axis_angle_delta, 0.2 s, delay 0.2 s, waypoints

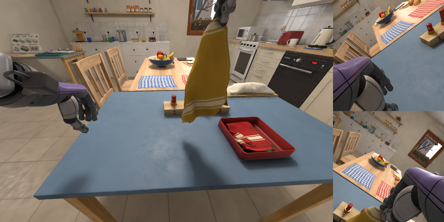R 522 -127 364, 31 0 -95, 95 1 31, 0, tips 13 34 126, 23 45 124, 5 47 125, -10 43 56. L 473 189 143, 9 0 -100, -100 -1 -9, 25, tips 15 -27 124, 21 -67 125, 4 -67 125, -12 -67 122. Base. Camera 234 -4 338, 82 -4 -57, -5 -100 0

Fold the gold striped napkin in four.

right position: 0.6 6.6 -0.4; rotation: 0.30 -0.16 -0.94 0.6; thumb: 0.4 2.5 -0.9; index: -0.2 -0.6 -0.3; middle: 0.0 -0.8 -0.5; ring: 0.0 -0.1 0.1
left position: 0.0 0.0 0.0; rotation: 0.18 0.98 0.09 0.8; gripper: 2.6; thumb: 0.0 0.0 0.1; index: 0.0 -0.1 0.0; middle: 0.0 0.0 0.0; ring: 0.0 0.0 0.0
base: 0.1 0.0 0.0
